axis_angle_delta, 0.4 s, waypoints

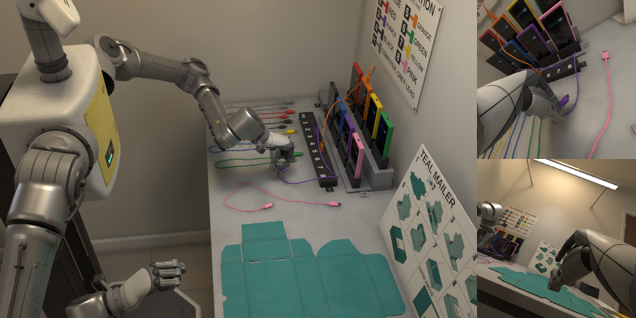R 277 -237 94, 84 31 -44, 47 -2 88, 9, tips 17 33 122, 18 68 124, 7 47 81, -11 44 71. L 582 175 40, 1 -3 -100, -94 -34 0, 0, tips 19 -46 124, 19 -56 124, 7 -49 66, -11 -48 59. Base. Camera 398 -912 1025, 3 76 -65, 100 -8 -4

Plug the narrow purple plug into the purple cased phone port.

right position: 0.0 0.0 0.0; rotation: 0.15 -0.98 0.09 0.1; thumb: 0.0 0.0 0.0; index: 0.0 0.0 0.0; middle: 0.0 0.0 0.0; ring: 0.0 0.0 0.0
left position: 0.4 0.0 -0.5; rotation: 0.00 0.02 1.00 6.8; thumb: 0.2 -2.0 -1.1; index: 0.5 2.0 -1.2; middle: 0.0 0.0 0.1; ring: 0.0 0.1 0.1
base: 0.0 0.0 0.0
